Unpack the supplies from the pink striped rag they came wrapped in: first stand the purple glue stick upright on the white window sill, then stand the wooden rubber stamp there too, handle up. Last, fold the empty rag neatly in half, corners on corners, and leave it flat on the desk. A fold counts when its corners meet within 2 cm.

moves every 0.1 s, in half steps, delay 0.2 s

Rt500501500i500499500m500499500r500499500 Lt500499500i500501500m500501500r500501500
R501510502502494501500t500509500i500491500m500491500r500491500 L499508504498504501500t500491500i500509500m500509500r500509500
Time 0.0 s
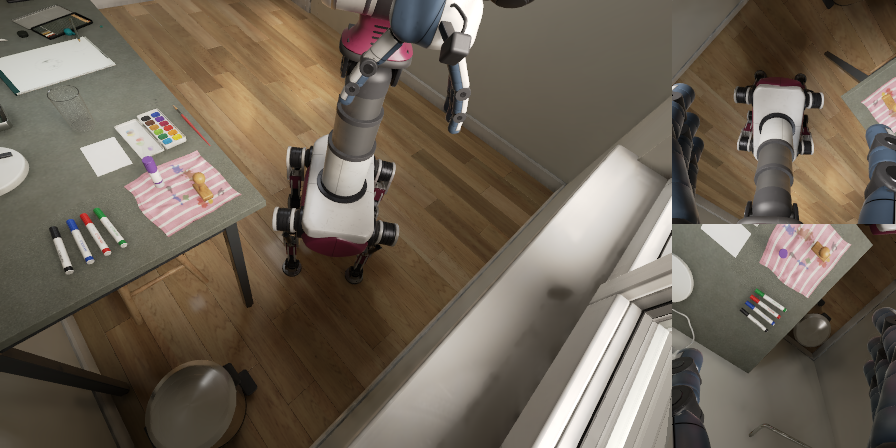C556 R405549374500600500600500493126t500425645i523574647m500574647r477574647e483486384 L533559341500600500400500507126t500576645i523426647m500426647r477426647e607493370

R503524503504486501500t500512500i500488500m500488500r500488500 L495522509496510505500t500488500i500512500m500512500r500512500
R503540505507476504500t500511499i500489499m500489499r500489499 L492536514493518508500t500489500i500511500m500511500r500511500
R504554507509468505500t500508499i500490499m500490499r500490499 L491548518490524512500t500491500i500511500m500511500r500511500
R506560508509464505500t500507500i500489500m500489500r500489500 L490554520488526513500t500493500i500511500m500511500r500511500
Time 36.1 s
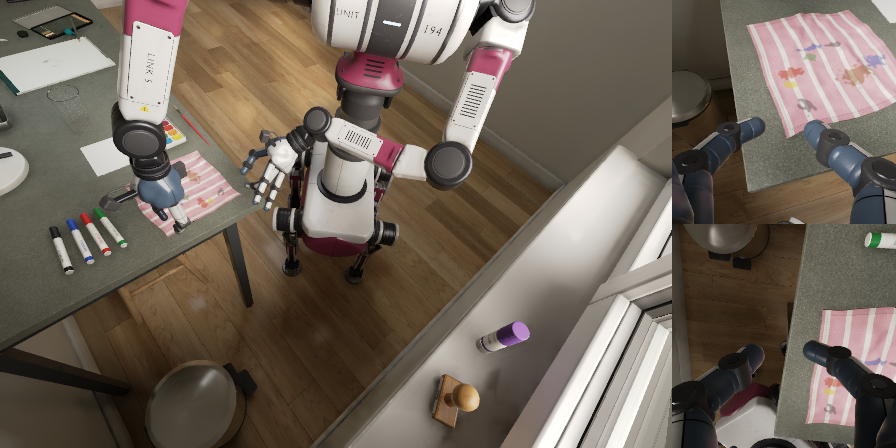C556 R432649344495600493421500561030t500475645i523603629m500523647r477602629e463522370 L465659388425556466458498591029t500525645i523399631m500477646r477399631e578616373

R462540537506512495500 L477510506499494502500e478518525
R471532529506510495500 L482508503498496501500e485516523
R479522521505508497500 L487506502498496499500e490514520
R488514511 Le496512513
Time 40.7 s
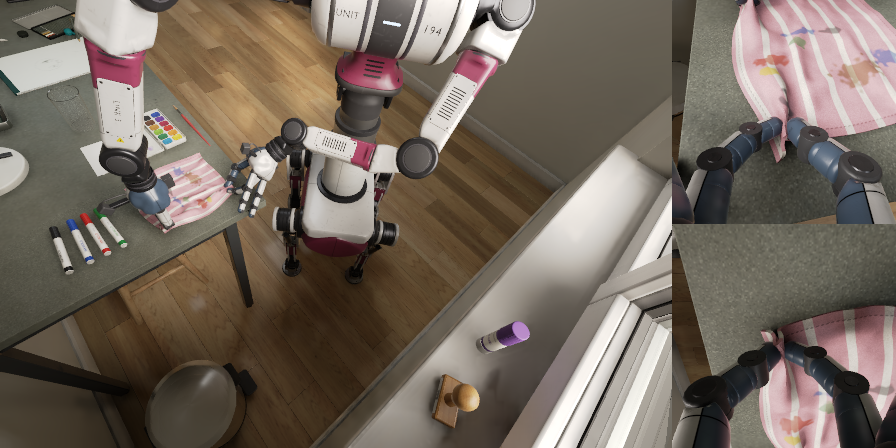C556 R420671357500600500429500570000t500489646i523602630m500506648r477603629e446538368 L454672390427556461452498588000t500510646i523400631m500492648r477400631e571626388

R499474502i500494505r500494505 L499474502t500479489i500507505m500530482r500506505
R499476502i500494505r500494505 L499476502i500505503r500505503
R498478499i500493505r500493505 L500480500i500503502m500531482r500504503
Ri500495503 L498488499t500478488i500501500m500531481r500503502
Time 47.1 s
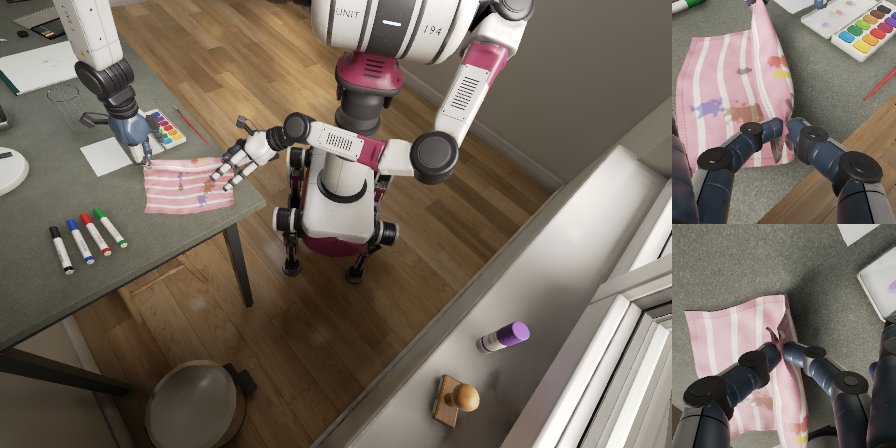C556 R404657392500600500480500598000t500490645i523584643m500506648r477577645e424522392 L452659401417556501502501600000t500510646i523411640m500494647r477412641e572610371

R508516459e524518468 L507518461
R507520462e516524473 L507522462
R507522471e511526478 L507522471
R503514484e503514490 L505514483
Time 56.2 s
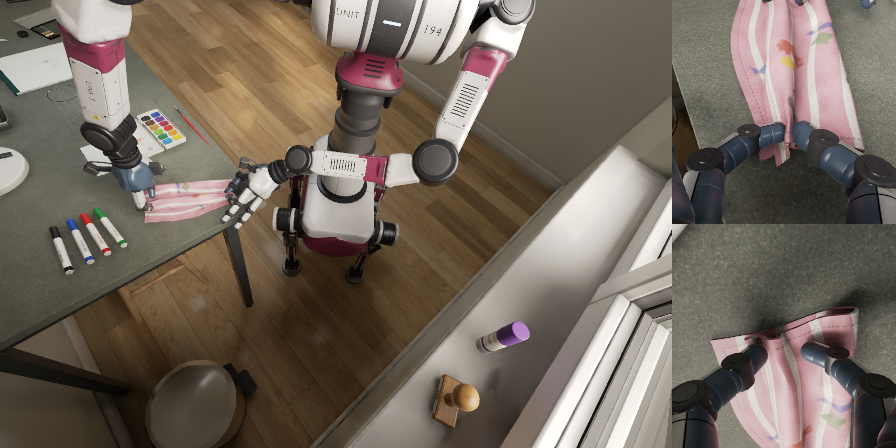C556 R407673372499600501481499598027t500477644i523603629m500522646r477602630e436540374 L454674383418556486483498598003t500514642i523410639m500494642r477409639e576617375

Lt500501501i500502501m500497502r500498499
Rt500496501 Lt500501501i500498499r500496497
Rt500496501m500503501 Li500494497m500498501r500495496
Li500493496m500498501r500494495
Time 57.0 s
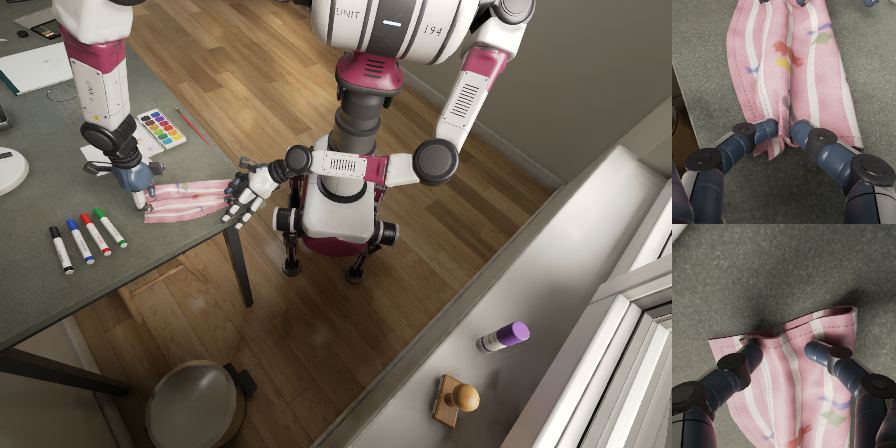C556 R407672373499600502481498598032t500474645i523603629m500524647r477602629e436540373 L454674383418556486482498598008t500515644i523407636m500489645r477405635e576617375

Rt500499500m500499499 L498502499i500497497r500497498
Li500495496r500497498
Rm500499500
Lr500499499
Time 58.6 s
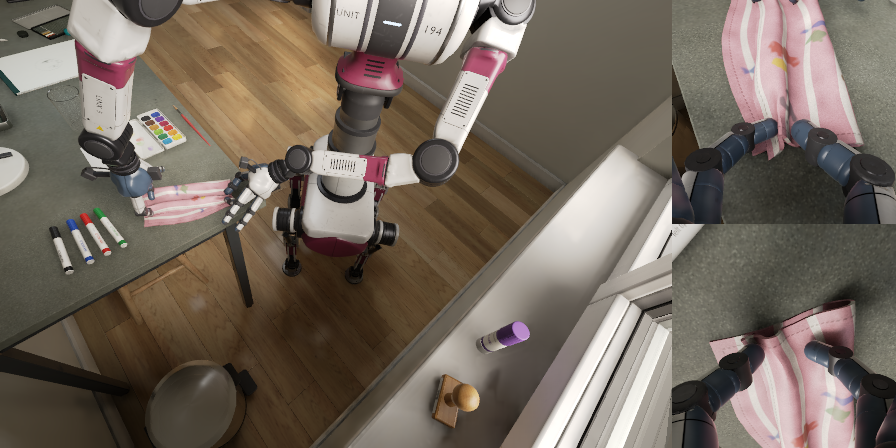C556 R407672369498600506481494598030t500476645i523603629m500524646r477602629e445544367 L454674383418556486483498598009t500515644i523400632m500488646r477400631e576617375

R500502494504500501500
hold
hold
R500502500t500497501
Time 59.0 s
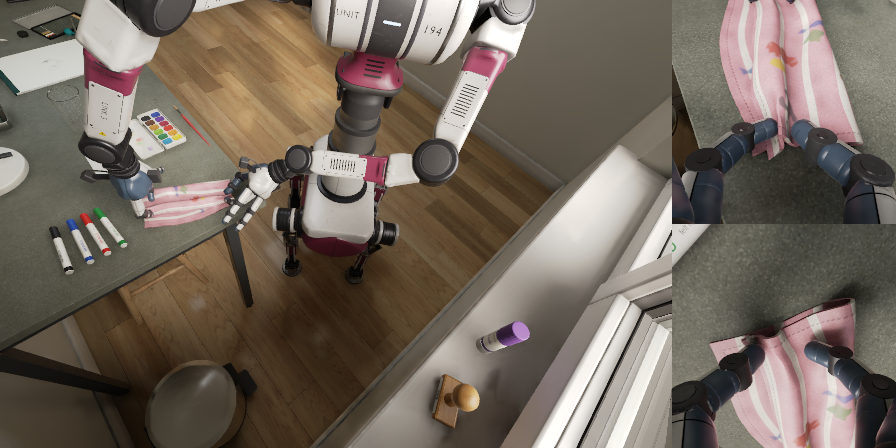C556 R408672368498600508481491598030t500476644i523603629m500524646r477602629e448545366 L454674383418556486483498598009t500515644i523400632m500488646r477400631e576617375

hold
hold
Rt500497501
hold
hold
Rt500497501
hold
hold
hold
Rt500497501
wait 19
R499502502492500498500 Lt500502501i500498498m500498501r500499500
R499502502487500496500 Lt500505501i500497497m500494501r500499499
R498502501490500497500 L498500499t500509501m500489501r500498499
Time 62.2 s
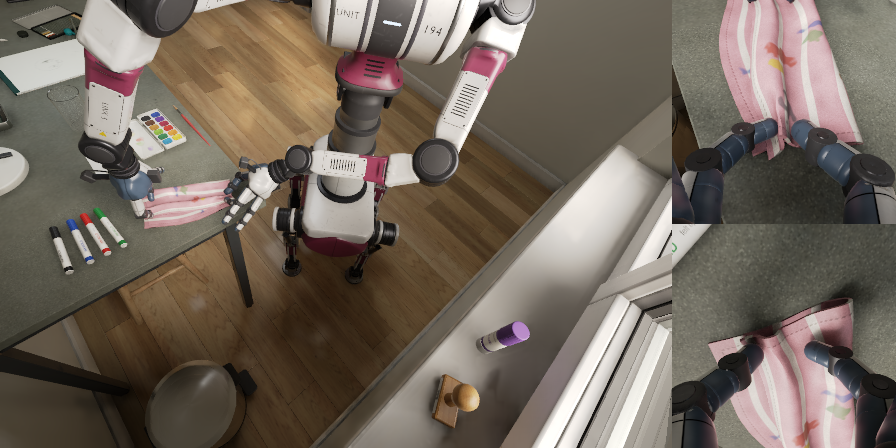C556 R408672368498600508481491598031t500475645i523603629m500524646r477602629e448545366 L454674383418556486483498598009t500515644i523400632m500488646r477400631e576617375

L501500496t500511500i500496496m500488500
L502502494t500510500m500490500
R500500500 L501502496t500508500i500497498m500492500
R500498500t500500499 L499500498t500506500m500494501
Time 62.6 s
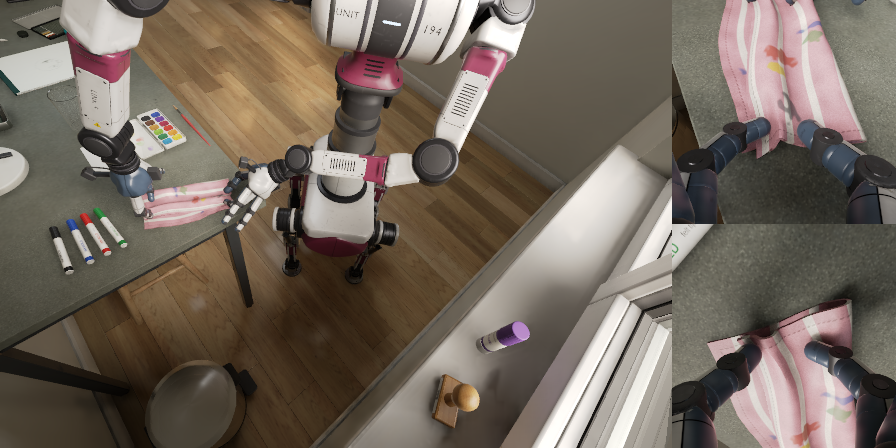C556 R407672369499600502481498598033t500473646i523603629m500524646r477602629e441542370 L454673383418556486482498598023t500521645i523400632m500480646r477398629e576617375

L501500496t500505500i500497497m500495501
Rt500502499
L500502500t500498500i500500499m500503500
Lt500492499i500504503m500510498r500503503
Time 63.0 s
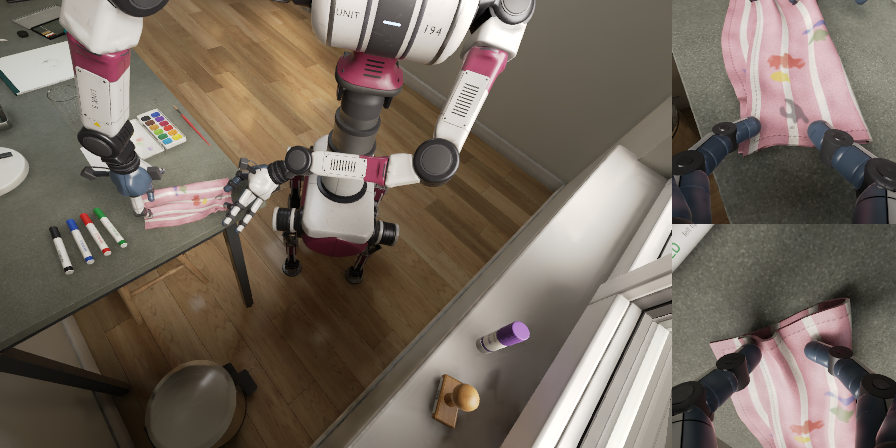C556 R408672369499600502481498598033t500473645i523603629m500524646r477602629e441541370 L454673382418556486482498598037t500528645i523398630m500474646r477398629e576617374

Rt500501500 Lt500487497i500506505m500517495r500506505
Lt500487496i500505504m500518494r500506505
Lt500491498i500506505m500509497r500506505
Lt500496500i500506505m500501501r500506505
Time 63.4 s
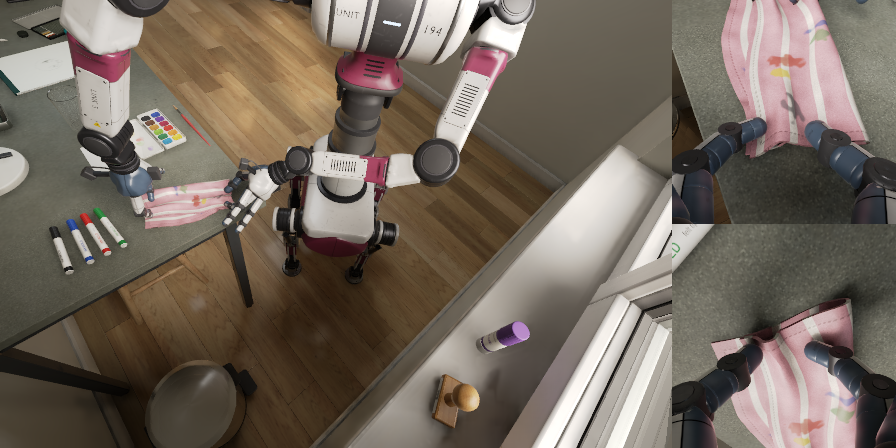C556 R408672369499600502481498598032t500474645i523603629m500524646r477602629e441541370 L454674382418556486482498598018t500521643i523402632m500485644r477401633e576617374

Lt500500502i500507504m500496503r500507505
Li500507504m500496503r500503502
Li500505503m500496502r500499499
Li500499500r500498498
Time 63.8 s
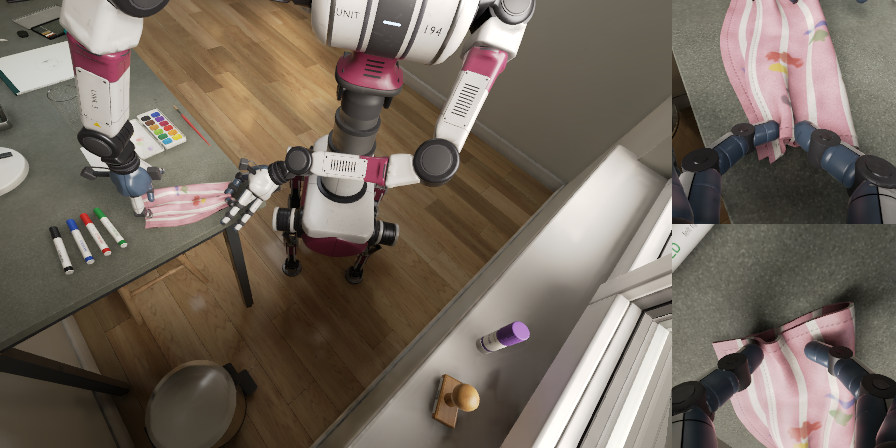C556 R408672369499600502481498598031t500475645i523603629m500524646r477602629e441541370 L454674382418556486482498598009t500516643i523408637m500489643r477407638e576617374

Lt500501501i500496498m500498501r500498498
Li500494496m500498501r500498498
Li500494496r500496497
Li500495496r500496497
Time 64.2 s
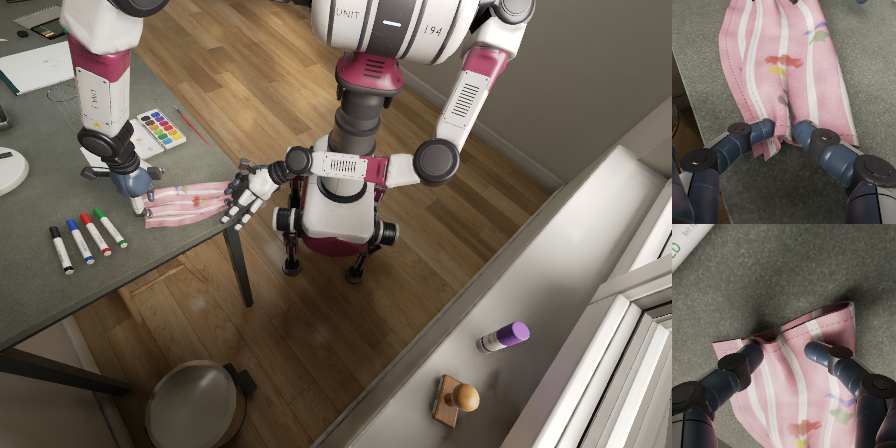C556 R408672369499600502481498598031t500475645i523603629m500524646r477602629e441541370 L454674382418556486482498598013t500517644i523410639m500486645r477408637e576617374

Li500496497r500496497
Li500496497r500497498
Lm500499501r500497498
hold
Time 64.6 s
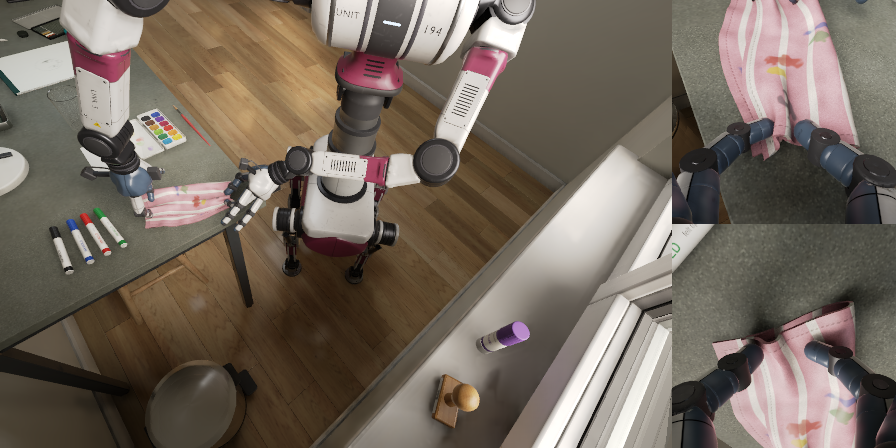C556 R408672369499600502481498598031t500475645i523603629m500524646r477602629e441541370 L454674382418556486482498598014t500517644i523403634m500485646r477403634e576617374

Li500499499r500499499
Rt500497500m500503500 L500500500t500502500i500499499m500498500
R500498500 L498498499t500505501i500498498m500495501r500498498
R500494500m500503500 L498496499t500510501i500497498m500490501r500497498
R500492500 L500492500t500510500i500497498m500490500r500497498
R500490500 L500490500t500508500
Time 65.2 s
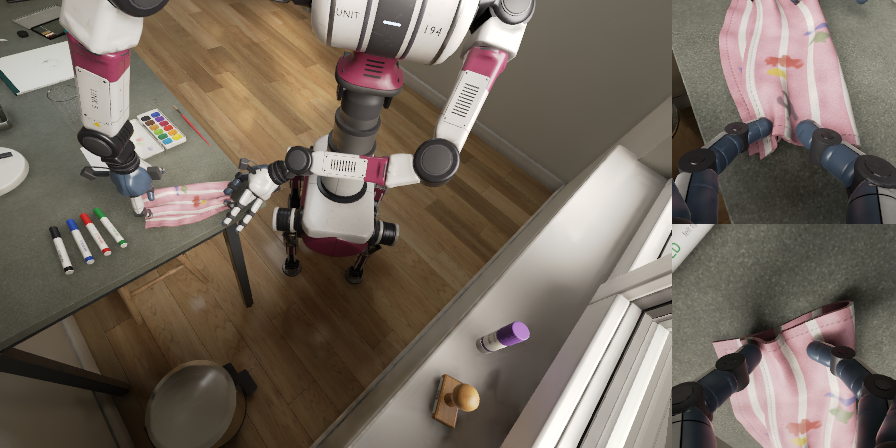C556 R408672369499600502481498598036t500473645i523603629m500526647r477602629e441541370 L454673382418556486482498598019t500519645i523400631m500482647r477400631e576616374

R500488500 L500488500m500496500
R500488500 L500488500
R500490500 L500488500r500499499
R500492500 L500492500
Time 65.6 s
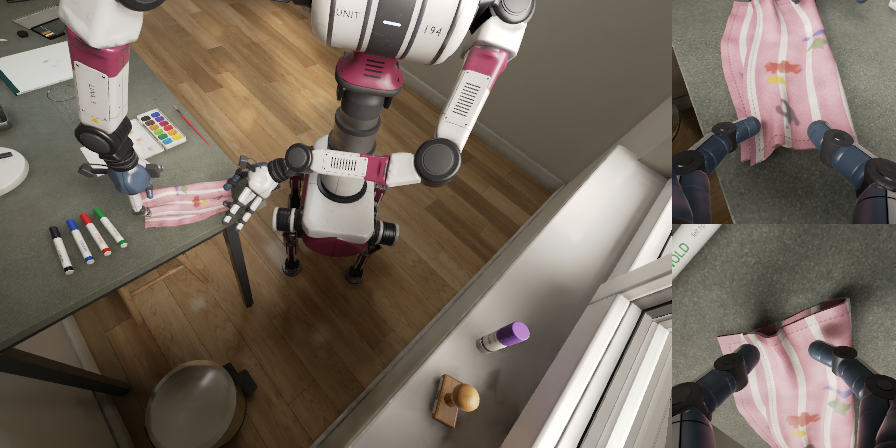C556 R407669368499600502481498598038t500472645i523603629m500527647r477602629e442540370 L454671382418556486482498598036t500528645i523398630m500474647r477398630e576615373

L500496500
hold
hold
R499502498498492499500t500503500m500497500
R499506498498484499500m500495499
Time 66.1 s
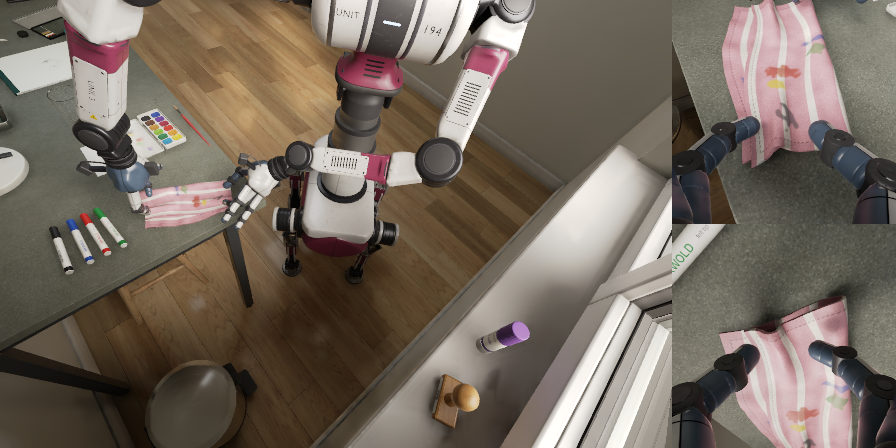C556 R407668368499600502481498598038t500472645i523603629m500527647r477602629e443538370 L454670382418556486482498598037t500529645i523398630m500473647r477399630e576614372

R497508497500478500500t500511497i500497502m500483495r500497502
R497508497500476500500t500501500i500499500m500498500r500500499
R497508497500482500500t500510497i500498502m500487496r500497502
R499508498500490500500t500498501i500502498m500505502r500502498
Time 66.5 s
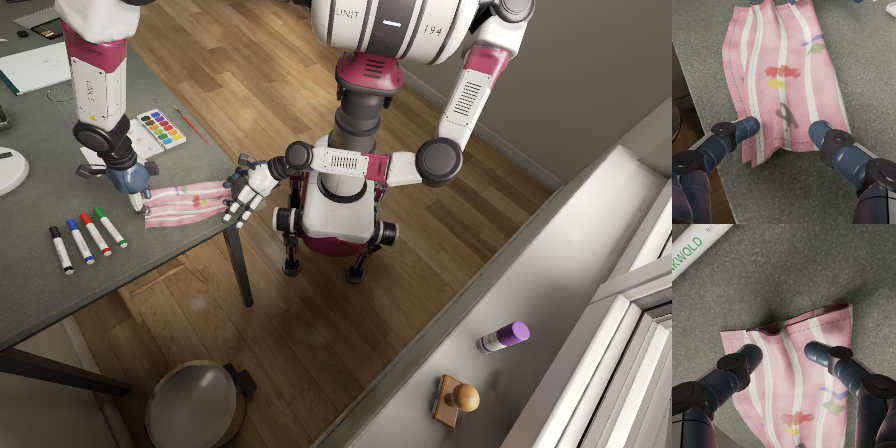C556 R407669368499600501469498595022t500477644i523601631m500517644r477601631e441539371 L454670382418556486482498598037t500529645i523398630m500473647r477399630e576614372

R501512498m500505502r500501499
R501514498t500496502
Ri500504496r500501500
Ri500504496
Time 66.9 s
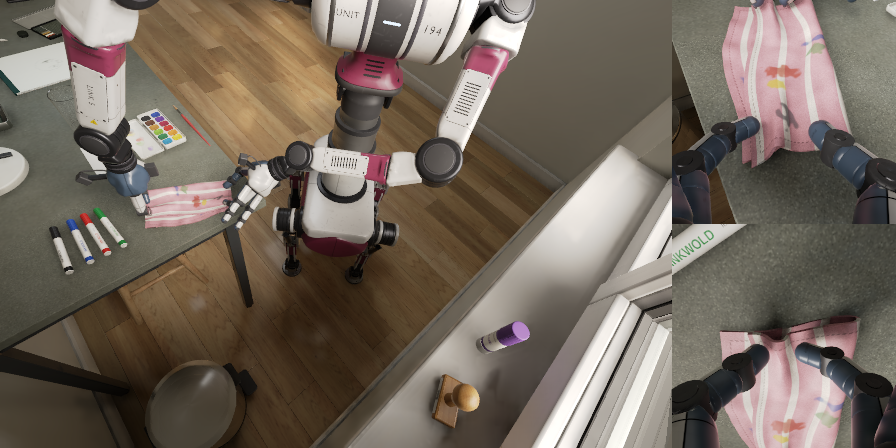C556 R407671367499600501462498593024t500478644i523599632m500520646r477601630e440541371 L454670382418556486482498598037t500529645i523398630m500473647r477399630e576614372

hold
hold
Rt500504500m500496500
Rt500505500m500495500
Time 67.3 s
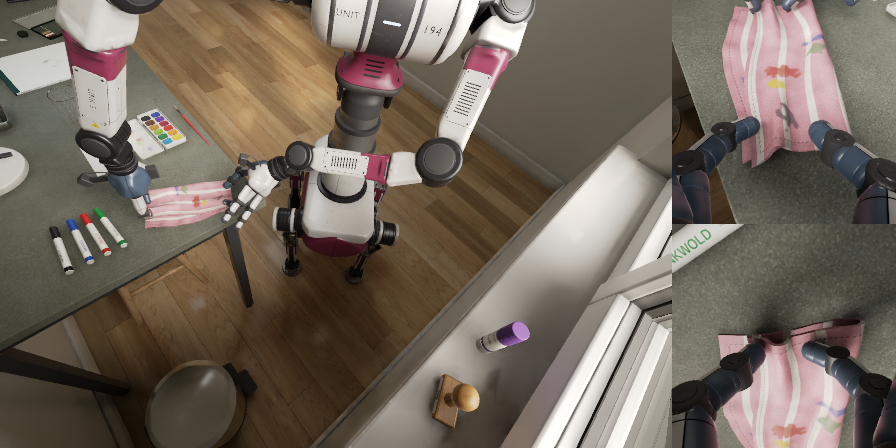C556 R407672367499600501462499593028t500476645i523599633m500522646r477602629e440541371 L454670382418556486482498598037t500529645i523398630m500473647r477399630e576614372

Rt500505500
Rt500505500i500504496m500495500
Rt500505500m500495500
Rt500505500m500495500
Rt500505500m500495500
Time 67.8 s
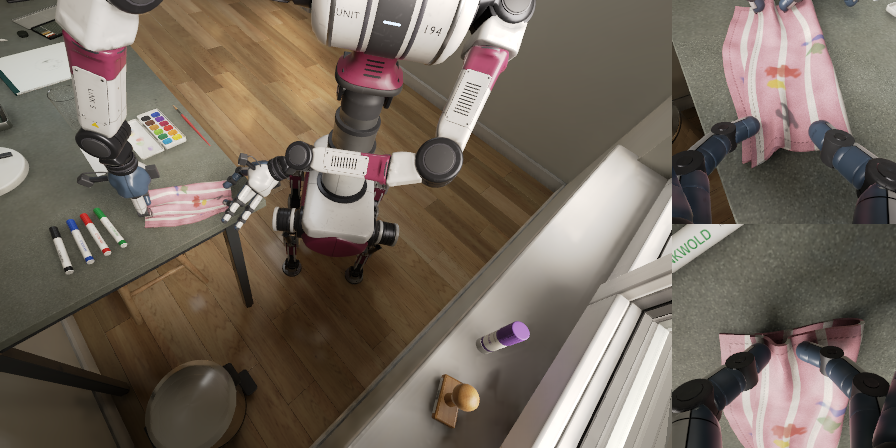C556 R407672367499600501462499593016t500482645i523598633m500516647r477602630e440541371 L454670382418556486482498598037t500529645i523398630m500473647r477399630e576614372

Rt500505500m500495500r500500499
Rt500505500m500495500
Rt500505500m500495500
Rt500505500m500495500
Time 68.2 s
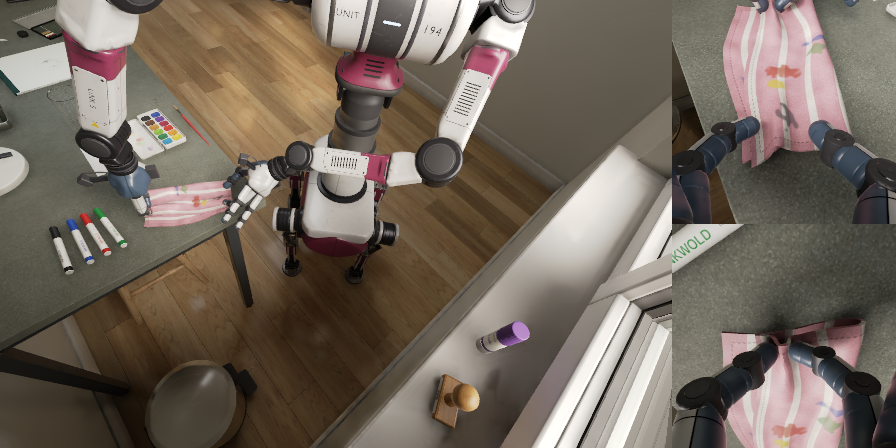C556 R407672367499600501462499593005t500487645i523598633m500510647r477601631e440541371 L454670382418556486482498598037t500529645i523398630m500473647r477399630e576614372

Rt500505500m500495500
Rt500506499m500494499
Rt500505499m500492499
Rt500511495i500503497m500484492r500503497
Rt500519490i500501500m500472484r500501500
R500502500t500527485i500497502m500463475r500497502
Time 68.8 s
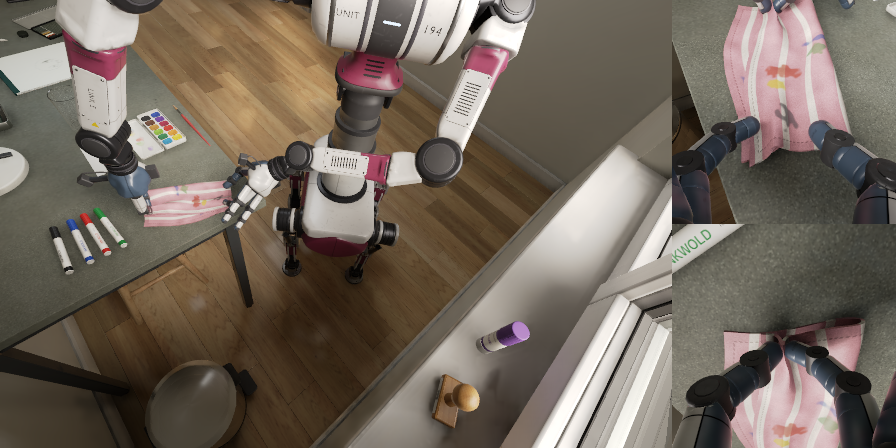C556 R407672367499600501462499593000t500490646i523598633m500507648r477598633e440541371 L454670382418556486482498598037t500529645i523398630m500473647r477399630e576614372

Ri500495504m500463475r500495504
Ri500494505r500494505
Ri500493505r500493505
Ri500495503r500495503
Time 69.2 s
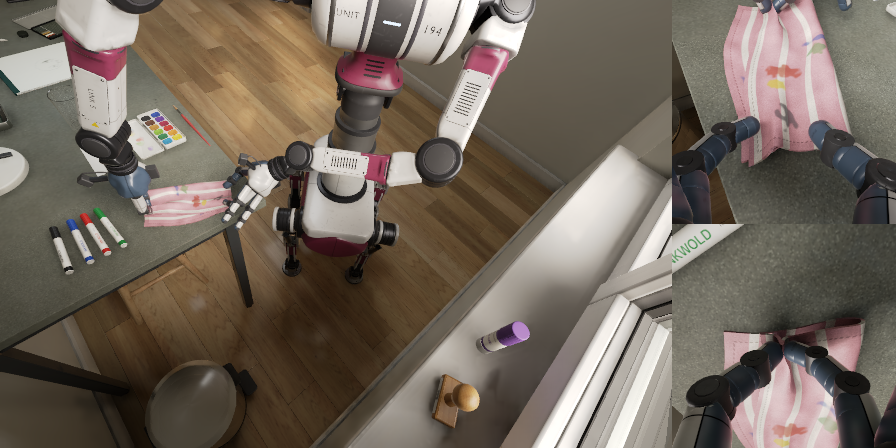C556 R407672367499600501462499593000t500490646i523594636m500507648r477594637e440541371 L454670382418556486482498598037t500529645i523398630m500473647r477399630e576614372

Ri500497502r500497502
Ri500496502r500496502
R500500500i500495503r500495503
hold
Ri500496502r500496502
hold
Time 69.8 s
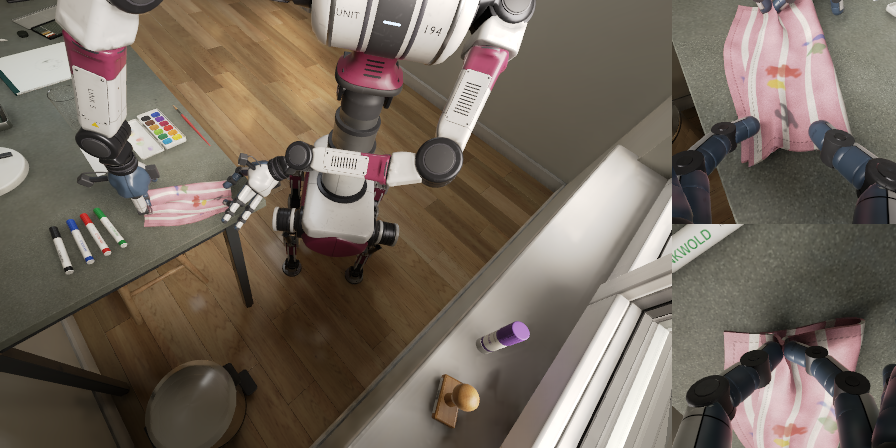C556 R407672367499600501462499593000t500490646i523585642m500507648r477585642e440541371 L454670382418556486482498598037t500529645i523398630m500473647r477399630e576614372

hold
R500500500i500497501r500498501
R500496500r500497501
R501494498i500497501
R501490496i500498501r500498501
R501488496r500498501
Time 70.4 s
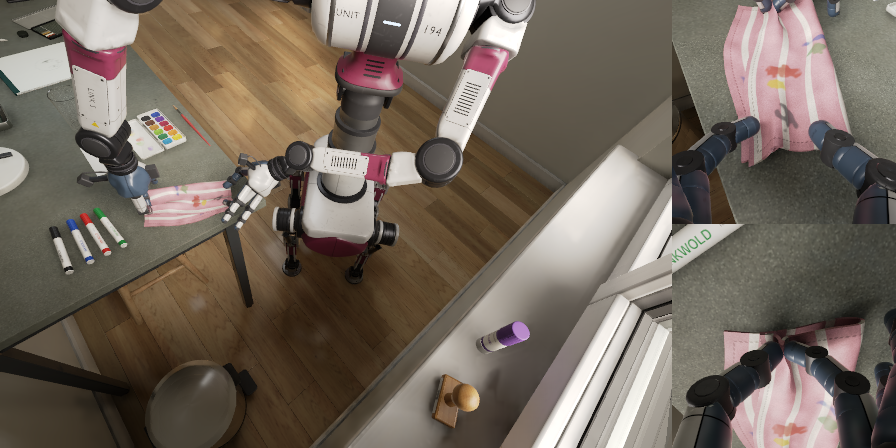C556 R407671367499600501462498593000t500490646i523580644m500507648r477581644e440541371 L454670382418556486482498598037t500529645i523398630m500473647r477399630e576614372

hold
hold
hold
R501492498
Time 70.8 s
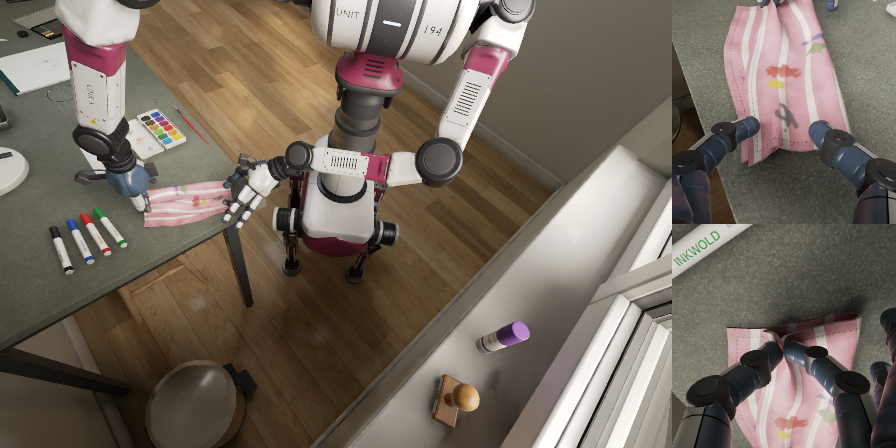C556 R407670367499600501462498593000t500490646i523578645m500507648r477578645e441539371 L454670382418556486482498598037t500529645i523398630m500473647r477399630e576614372

R502486494
R501488488
R500496485
R503502484
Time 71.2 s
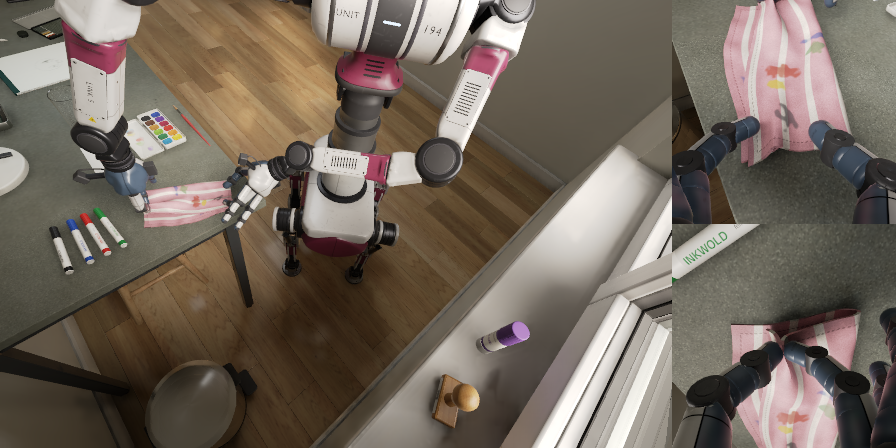C556 R407667365499600501462499593000t500490646i523578645m500507648r477578645e443538370 L454670382418556486482498598037t500529645i523398630m500473647r477399630e576614372

R502506486
R501508490
R501510496
R500510500
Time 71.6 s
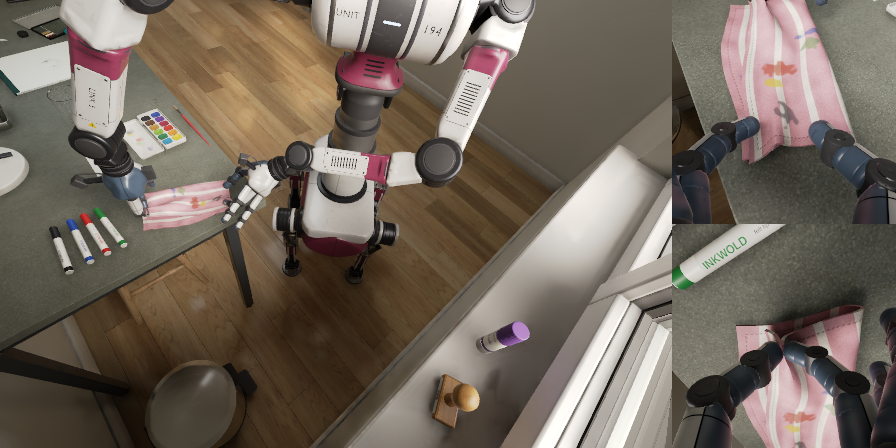C556 R407668363499600501462498593000t500490646i523578645m500507648r477578645e445540369 L454670382418556486482498598037t500529645i523398630m500473647r477399630e576614372

R500508500
R500506500
hold
hold
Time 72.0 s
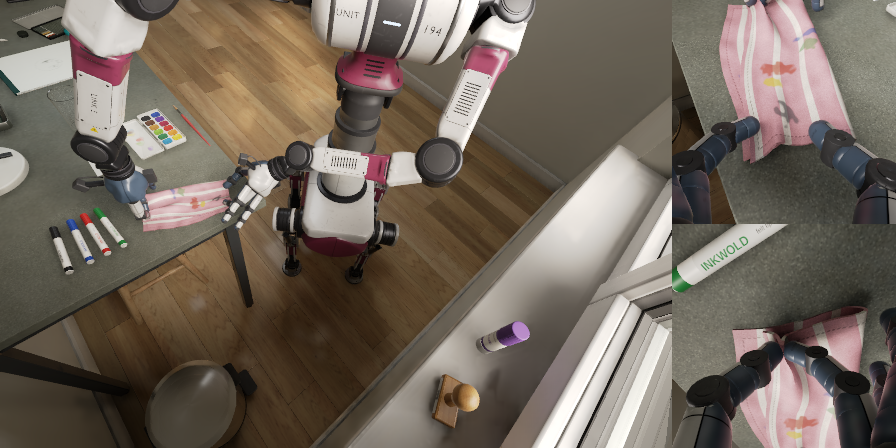C556 R408670362499600501462498593000t500490646i523578645m500507648r477578645e444541368 L454670382418556486482498598037t500529645i523398630m500473647r477399630e576614372

hold
R499488502
R499476504
R499470502
R501472498
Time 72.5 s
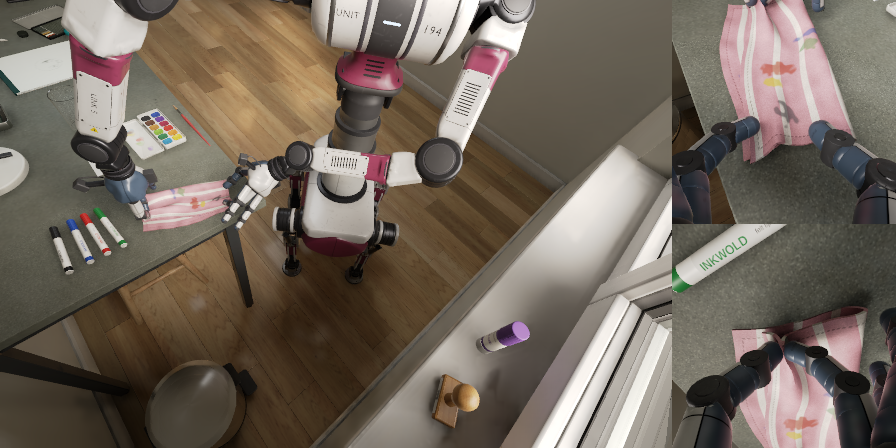C556 R407670363499600501462498593000t500490646i523578645m500507648r477578645e444541369 L454670382418556486482498598037t500529645i523398630m500473647r477399630e576614372

R502484494
R502496492
R501510490
R501520490
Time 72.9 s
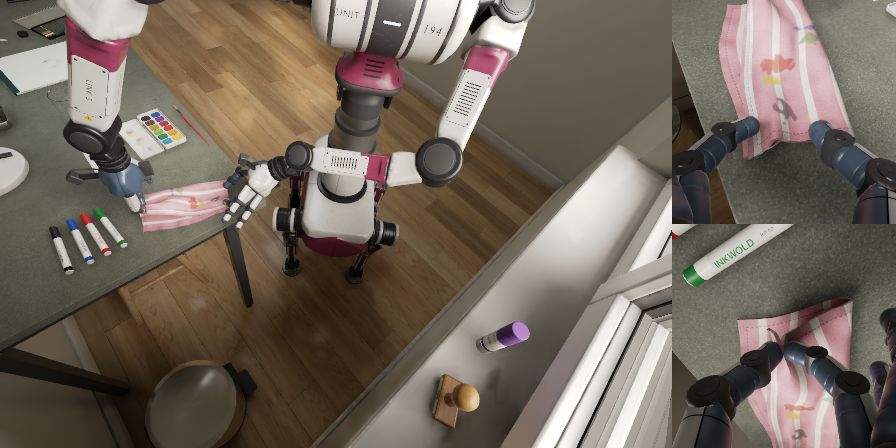C556 R408664362499600501462499593000t500490646i523578645m500507648r477578645e446537369 L454670382418556486482498598037t500529645i523398630m500473647r477399630e576614372

R502524492
R502522494
R501518498
R501512498
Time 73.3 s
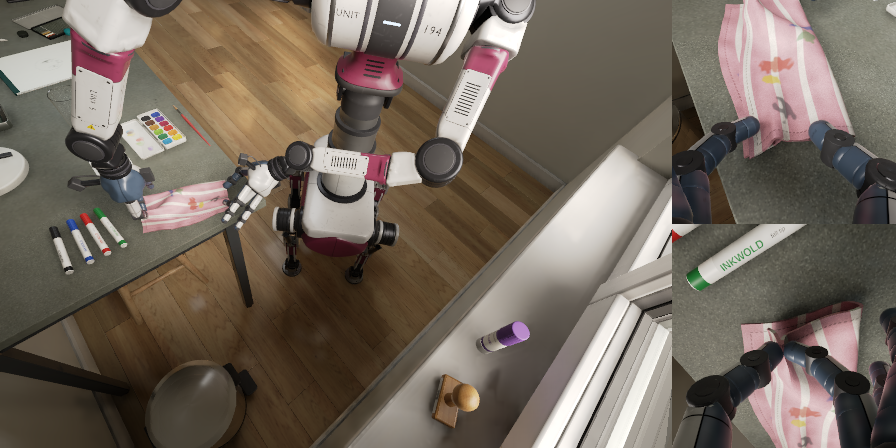C556 R408668360499600502462498593000t500490646i523578645m500507648r477578645e447541367 L454670382418556486482498598037t500529645i523398630m500473647r477399630e576614372

R500506500
hold
hold
hold
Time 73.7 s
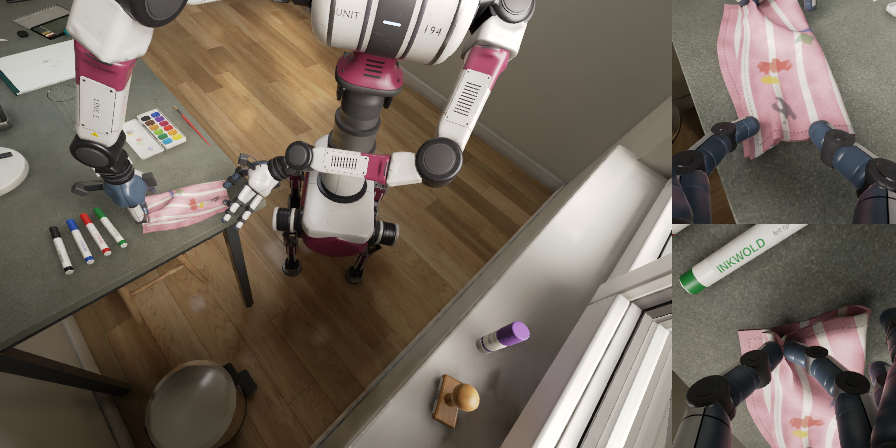C556 R408670360499600501462498593000t500490646i523578645m500507648r477578645e446543367 L454670382418556486482498598037t500529645i523398630m500473647r477399630e576614372

hold
R500506500
R500510500
R500508500
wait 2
